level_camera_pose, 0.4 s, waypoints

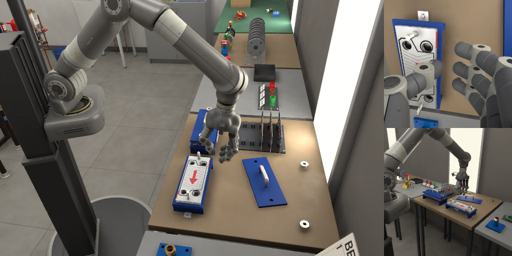R 54 675 811, -14 99 2, 97 14 -18, 13, tips 0 -19 176, 30 17 178, 0 17 178, -30 18 178. Base. Camera 1647, -3 58 82, 100 5 0
R513669453486599502597514482013t500500500i500500500m500500500r500500500 B500500500

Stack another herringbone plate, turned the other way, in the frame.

R537668481517598496597482482014i500500499m500500499r500499500
